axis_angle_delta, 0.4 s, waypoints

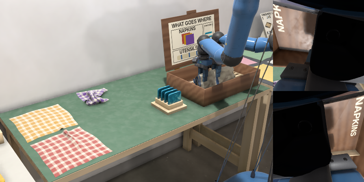R 434 -51 912, -5 0 -100, 100 0 -5, 21. L 434 62 913, -6 0 -100, -100 0 6, 23. Base. Camera -808 1427 1678, 74 -53 -42, -58 -81 -1

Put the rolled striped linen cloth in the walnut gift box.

right position: -0.3 0.0 -2.4; rotation: -0.26 0.97 -0.01 1.0; gripper: 1.8
left position: -0.3 0.0 -2.4; rotation: -0.81 -0.40 -0.43 0.1; gripper: 1.9
base: 0.0 0.0 0.0
